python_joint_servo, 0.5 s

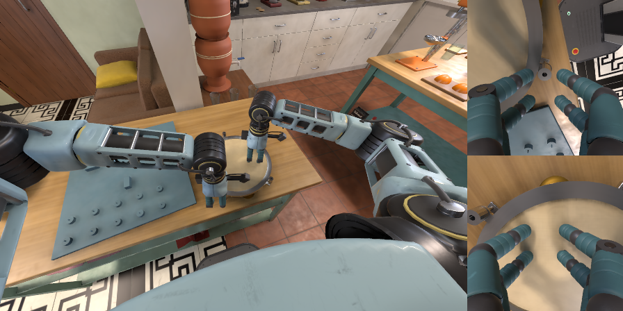R joints 59 53 -66 113 -108 95 79, 432 -203 59, 0 0 -100, -92 40 0, 31, tips 19 -24 131, 19 24 131, -19 23 131, -19 -23 131. L joints 97 11 -105 113 -89 74 -96, 315 -32 70, 1 0 -100, -95 30 0, 25, tips 18 21 131, 19 -21 131, -19 -20 131, -19 20 131. Torso joints 678. Base. Head -18 54. Camera 121 -22 548, 55 -18 -81, -30 -95 0
right.servo_j([1.030, 0.918, -1.157, 1.968, -1.878, 1.663, 1.377])
right.gripper.move(0.031)
right.move_thumb(0.019, -0.024, 0.131)
right.move_index(0.019, 0.024, 0.131)
right.move_middle(-0.019, 0.023, 0.131)
right.move_ring(-0.019, -0.023, 0.131)
left.servo_j([1.695, 0.189, -1.841, 1.979, -1.561, 1.300, -1.674])
left.gripper.move(0.025)
left.move_thumb(0.018, 0.021, 0.131)
left.move_index(0.019, -0.021, 0.131)
left.move_middle(-0.019, -0.020, 0.131)
left.move_ring(-0.019, 0.020, 0.131)
torso.move(0.678)
base.move(0.000, 0.000, 0.000)
head.move(-0.307, 0.951)

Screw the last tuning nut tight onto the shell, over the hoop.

right.servo_j([1.023, 0.917, -1.161, 1.961, -1.884, 1.653, 1.373])
right.gripper.move(0.032)
right.move_index(0.019, 0.023, 0.131)
right.move_middle(-0.019, 0.021, 0.131)
right.move_ring(-0.019, -0.023, 0.132)
left.servo_j([1.692, 0.149, -1.832, 2.003, -1.560, 1.308, -0.380])
left.gripper.move(0.026)
